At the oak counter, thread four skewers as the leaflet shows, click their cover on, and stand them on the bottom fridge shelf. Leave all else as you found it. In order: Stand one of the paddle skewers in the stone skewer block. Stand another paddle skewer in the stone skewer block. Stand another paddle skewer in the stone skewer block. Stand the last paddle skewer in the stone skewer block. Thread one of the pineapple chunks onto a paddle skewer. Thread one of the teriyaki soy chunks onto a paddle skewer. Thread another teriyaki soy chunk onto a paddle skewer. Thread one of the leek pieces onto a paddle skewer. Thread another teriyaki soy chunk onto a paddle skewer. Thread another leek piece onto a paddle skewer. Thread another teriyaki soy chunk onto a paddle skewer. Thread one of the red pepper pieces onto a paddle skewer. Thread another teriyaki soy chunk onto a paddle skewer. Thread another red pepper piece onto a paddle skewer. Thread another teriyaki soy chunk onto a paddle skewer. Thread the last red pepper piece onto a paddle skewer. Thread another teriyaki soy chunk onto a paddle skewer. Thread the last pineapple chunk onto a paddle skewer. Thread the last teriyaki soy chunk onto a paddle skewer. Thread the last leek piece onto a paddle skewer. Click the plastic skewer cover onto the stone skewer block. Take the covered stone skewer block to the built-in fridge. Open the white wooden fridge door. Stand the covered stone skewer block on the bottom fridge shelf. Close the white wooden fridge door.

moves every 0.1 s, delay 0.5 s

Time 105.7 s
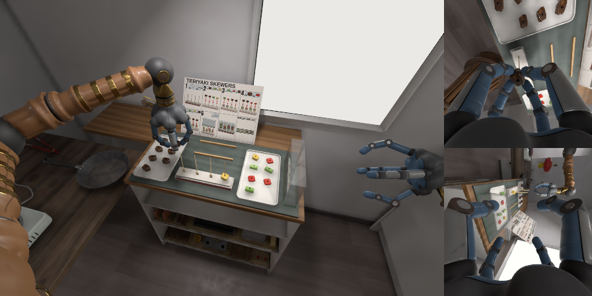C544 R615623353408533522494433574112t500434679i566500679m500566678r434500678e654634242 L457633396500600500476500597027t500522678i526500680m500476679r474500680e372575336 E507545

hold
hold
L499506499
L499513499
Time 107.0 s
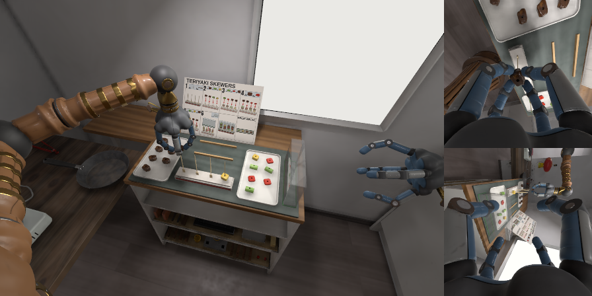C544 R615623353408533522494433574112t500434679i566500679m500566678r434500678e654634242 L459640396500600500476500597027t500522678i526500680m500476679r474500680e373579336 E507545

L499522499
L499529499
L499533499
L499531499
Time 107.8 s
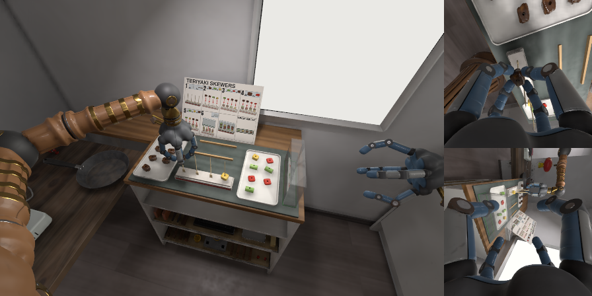C544 R615623353408533522494433574112t500434679i566500679m500566678r434500678e654634243 L459655396500600500476500597027t500522678i526500680m500476679r474500680e374586335 E507545

L499506499e503501502
Le502502501
L499500499
hold
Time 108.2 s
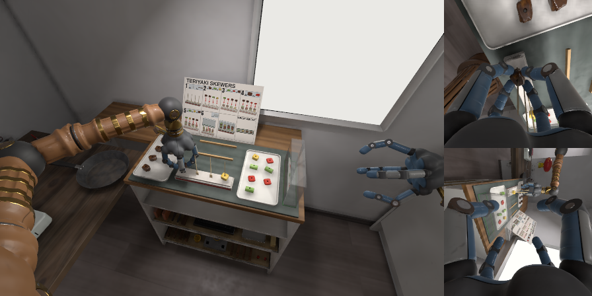C544 R615623353408533522494433574112t500434679i566500679m500566678r434500678e654634242 L459666396500600500476500597027t500522678i526500680m500476679r474500680e375593334 E507545

hold
Lt500495497i489499495m499510495r511498495
Lt500498499i496500498m500503498r504499498
L499499499t500501500i501500500m500499500r499500500
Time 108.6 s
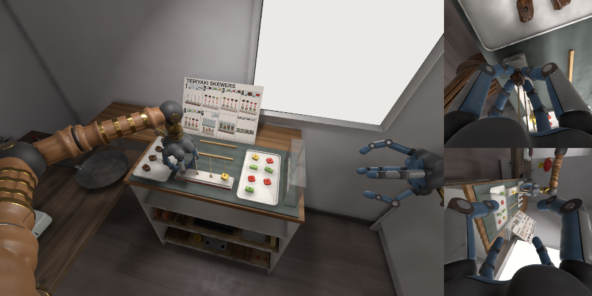C544 R615623353408533522494433574112t500434679i566500679m500566678r434500678e654634242 L459669396500600500476500597027t500522678i526500680m500476679r474500680e375594334 E507545

Lt500501500i501500500m500499500r499500500
Lt500502500i502500500m500499500r498500500
Lt500502500i502500500m500498500r498500500
Lt500506500i505500499m500494499r495500499
Lt500507500i506500499m500493500r494500499
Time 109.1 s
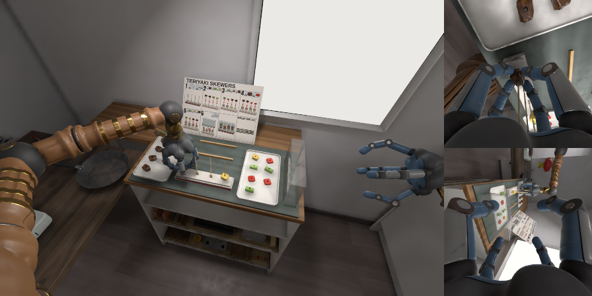C544 R615623353408533522494433574112t500434679i566500679m500566678r434500678e654634243 L459669396500600500476500597028t500523678i526500680m500475679r473500680e375594333 E507545

Lt500506500i504500499r496500499
hold
L499498499
L499490499t500501500
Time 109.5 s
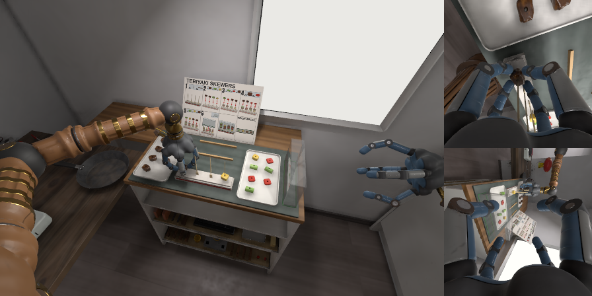C544 R615623353408533522494433574112t500434679i566500679m500566678r434500678e654634242 L459669396500600500476500597033t500525678i529500680m500473679r471500680e375594333 E507545

L499480499
L500468499
L500458499
L499451499e500472507
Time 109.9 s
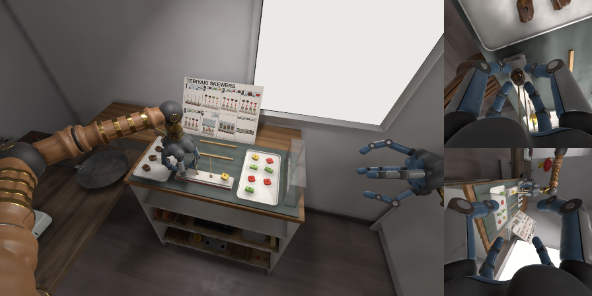C544 R615623353408533522494433574112t500434679i566500679m500566678r434500678e654634242 L459669396500600500476500597046t500532678i533500679m500467679r467500679e375594333 E507545

L498449500500499501500
L494461504499493500500
L488480508499485500500
L480506515499482500500
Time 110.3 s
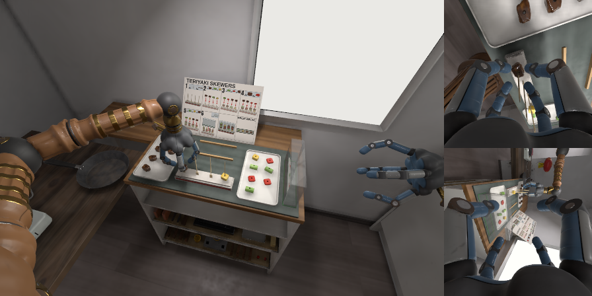C544 R615623353408533522494433574112t500434679i566500679m500566678r434500678e654634242 L459658396500600500476500597046t500533678i533500679m500467679r467500679e374590334 E507545

L474526519500483500500
L472534519500484500500
L474532518501485500500e498515495
L477529517501486500500e500512497
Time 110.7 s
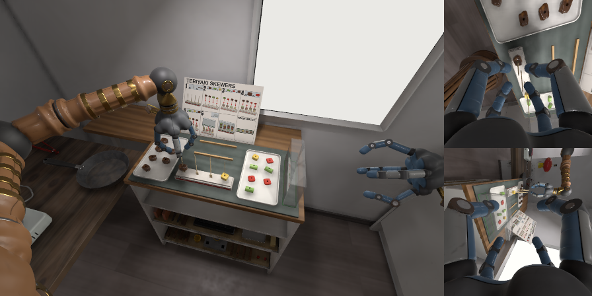C544 R615623353408533522494433574112t500434679i566500679m500566678r434500678e654634243 L456639398500600500465500594047t500533678i533500679m500467679r467500679e373579336 E507545

L479526515501487500500
L481524513501489500500
L483522512501490500500
L485519511501491500500
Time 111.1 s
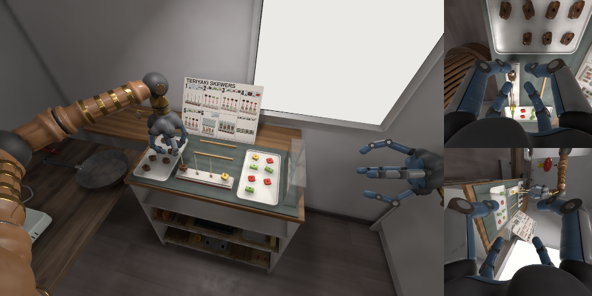C544 R615623353408533522494433574112t500434679i566500679m500566678r434500678e654634242 L447650405500600499446501584047t500533678i533500679m500467679r467500679e372584333 E507545

L487516509501492501500
L491515505501495501500
L497514501500498500500
L499512500
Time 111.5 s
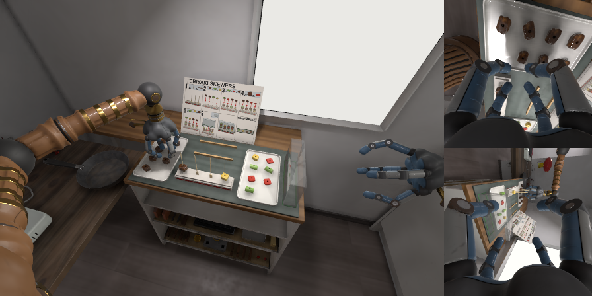C544 R615623353408533522494433574112t500434679i566500679m500566678r434500678e654634242 L438662412500600500431501572047t500533678i533500679m500467679r467500679e371590332 E507545

L499509499e502502501
L499506499
L499502499
hold
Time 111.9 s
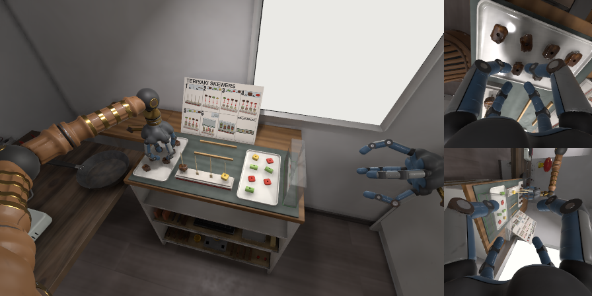C544 R615623353408533522494433574112t500434679i566500679m500566678r434500678e654634242 L433669416500600500424500565047t500533678i533500679m500467679r467500679e372594331 E507545

hold
L500505498501497500500
L501511498501495500500
L501513498500496500500
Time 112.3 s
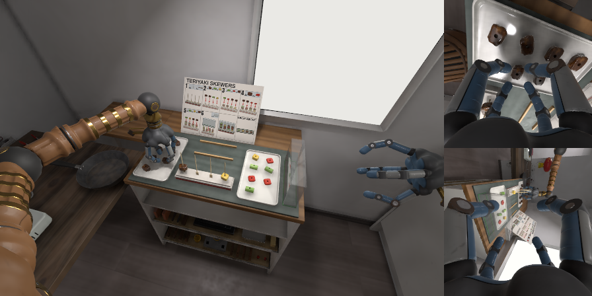C544 R615623353408533522494433574112t500434679i566500679m500566678r434500678e654634242 L433673416500600499424500565047t500533678i533500679m500467679r467500679e373596331 E507545

L501512498
L500509499
L499506499
hold
hold
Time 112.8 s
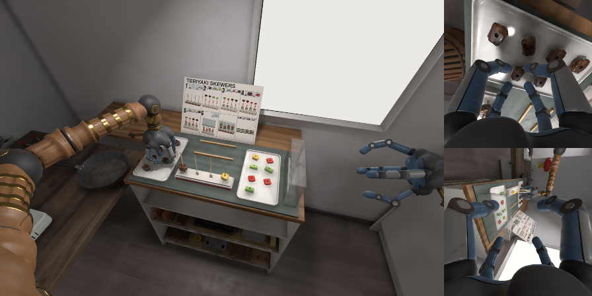C544 R615623353408533522494433574112t500434679i566500679m500566678r434500678e654634242 L433675416500600500422500562047t500533678i533500679m500467679r467500679e373598330 E507545

Lt500498500i497500500m500503500r503500500
Lt500493500i492500500m500508500r508500500
Lt500489500i488500500m500512500r512500500
Lt500489500i488500500m500512500r512500500
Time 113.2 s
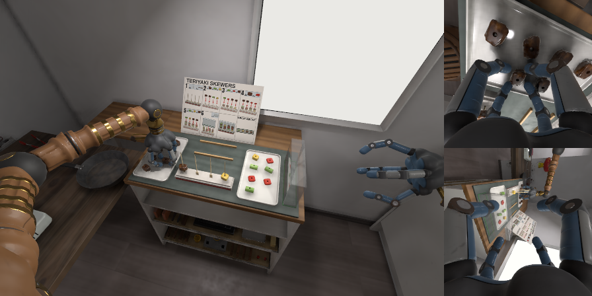C544 R615623353408533522494433574112t500434679i566500679m500566678r434500678e654634242 L434680415500600500421500561047t500533678i533500679m500467679r467500679e374600330 E507545

Lt500499500i487500500m500500499r513500500
Lt500497498i498500498m500505497r502500498
Lt500494496i494500495m500510495r506500495
Lt500490495i489500492m500515493r511500492
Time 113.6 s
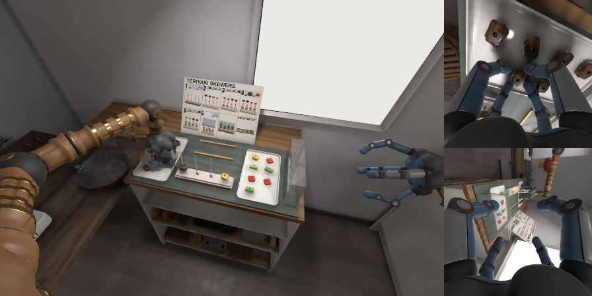C544 R615623353408533522494433574112t500434679i566500679m500566678r434500678e654634243 L434680415500600500421500561038t500529679i529500679m500471679r471500679e374600330 E507545

Lt500490495i487500493m500516493r513500493
Lm500515494r512500494
L499499499t500491496
L499492499i488501494
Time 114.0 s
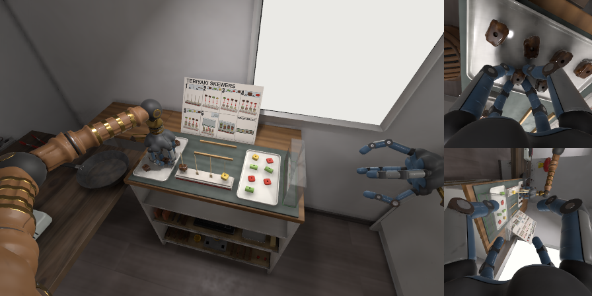C544 R615623354408533522494433574112t500434679i566500679m500566678r434500678e654634243 L434679416500600500421500561035t500527680i524500681m500473680r476500680e373600330 E507545

L499483499
L499472499e498485504
L500462499e498479506
L501453499e498476506
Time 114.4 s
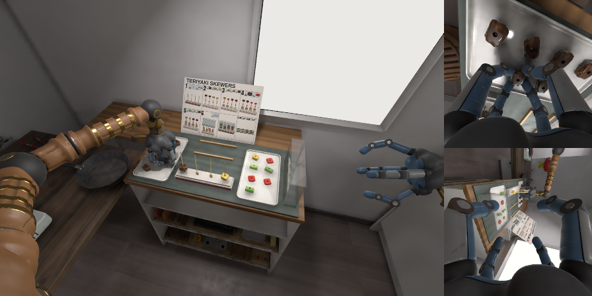C544 R615623353408533522494433574112t500434679i566500679m500566678r434500678e654634243 L434680415500600500421500561032t500526679i523500679m500474679r477500679e374600330 E507545

L502449498500501500500e498474506
L511450493
L520455487499502500500
L531465481
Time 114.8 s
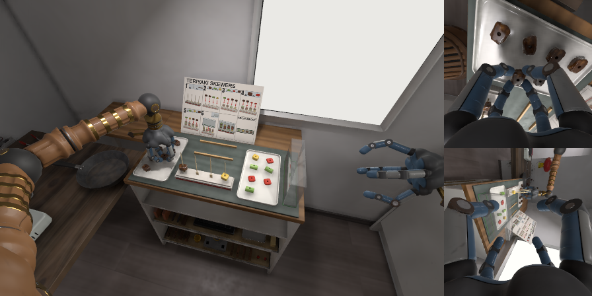C544 R615623353408533522494433574112t500434679i566500679m500566678r434500678e654634242 L434671415500600500421500561032t500526679i523500679m500474680r477501679e372597330 E507545

L539474476e511491511
L542481474499501500500r512498494e514492513
L541484474e515494513
L537487477499501499500e516496513
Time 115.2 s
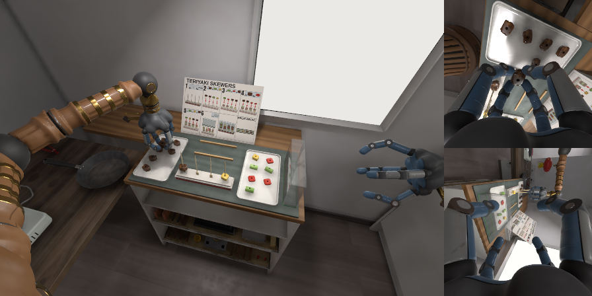C544 R615623353408533522494433574112t500434679i566500679m500566678r434500678e654634242 L437650414500600501421499562032t500526679i523500679m500474680r477501679e371586332 E507545

L533488479
L528490482499501499500
L523491485
L518493488500501500500
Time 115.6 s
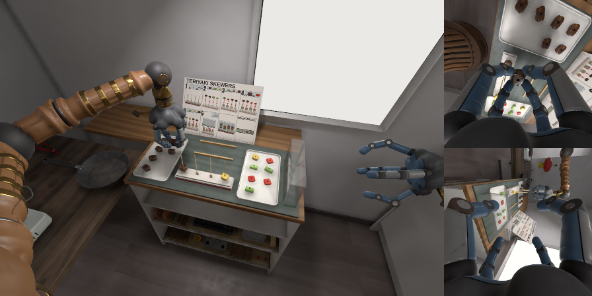C544 R615623353408533522494433574112t500434679i566500679m500566678r434500678e654634243 L454639404499600501422499563032t500526679i523500679m500474680r477500679e374581336 E507545

L513494491
L508496494
L504498496
L501499497
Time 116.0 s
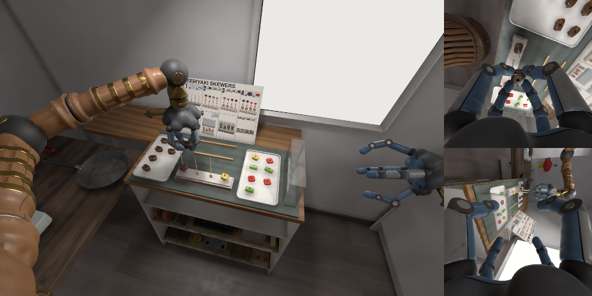C544 R615623353408533522494433574112t500434679i566500679m500566678r434500678e654634242 L468634396500600500423500564032t500526679i523500679m500474680r477500679e379579341 E507545

hold
hold
hold
hold
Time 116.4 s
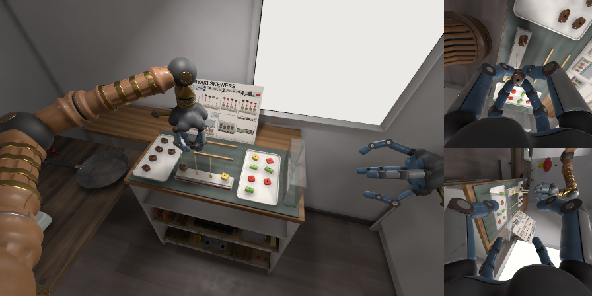C544 R615623353408533522494433574112t500434679i566500679m500566678r434500678e654634242 L474632393499600500424499565032t500526679i523500679m500474680r477500679e383578344 E507545

L499506499
L499513499e501505500
L499515499
L499512499
L499511498
L499509498
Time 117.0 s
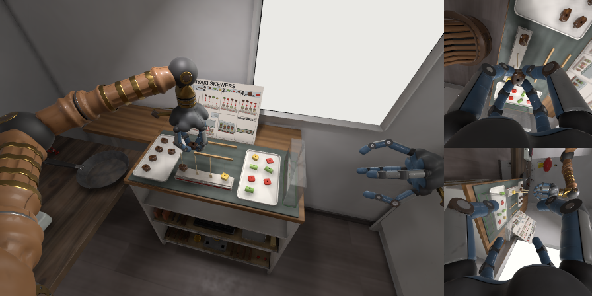C544 R615623353408533522494433574112t500434679i566500679m500566678r434500678e654634242 L474632392500600500424500565032t500526679i523500679m500474680r477500679e383578344 E507545

L499509499
L499509499i488502494m501515493
L498509499
L498510499
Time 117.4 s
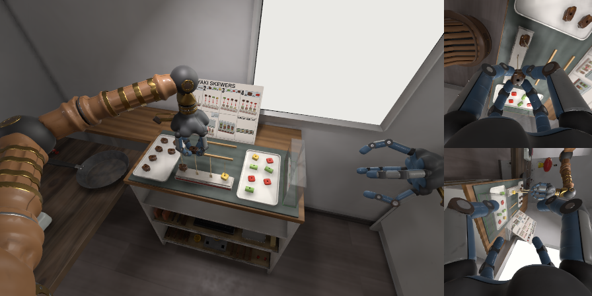C544 R615623353408533522494433574112t500434679i566500679m500566678r434500678e654634242 L474638392500600500424500565032t500526679i523500679m500474680r477500679e383581343 E507545

L499516499
L499522499e502510499
L499529499e502513498
L499533500e502517497
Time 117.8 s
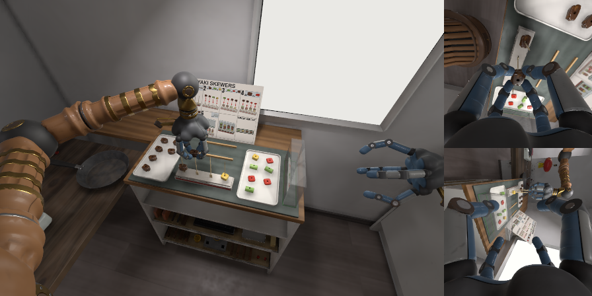C544 R615623353408533522494433574112t500434679i566500679m500566678r434500678e654634242 L474643392500600500424500565032t500526679i523500679m500474680r477500679e383584343 E507545

L499532499e502519496
L499527499e502515497
L499521499
L499516499
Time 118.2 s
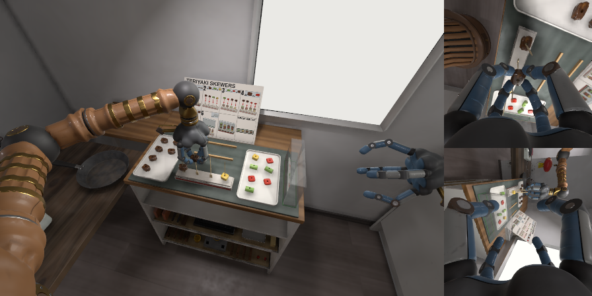C544 R615623353408533522494433574112t500434679i566500679m500566678r434500678e654634242 L474651392499600500424500565032t500526679i523500679m500474680r477500679e383587342 E507545

L499511499
L499506499
hold
hold
